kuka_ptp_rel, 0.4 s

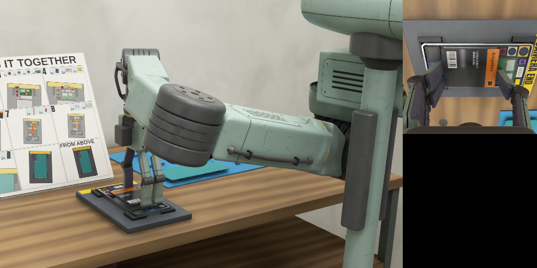R joints -89 103 79 124 73 92 65, 575 160 40, 0 0 -100, 98 -20 0, 81. Torso joints 618. Base. Camera -332 943 477, 67 -70 -26, -72 -69 3

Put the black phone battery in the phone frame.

PTP_REL {A1 0.14, A2 -0.06, A3 0.18, A4 0.13, A5 0.15, A6 -0.13, A7 -0.22}
GRIP(77.8)
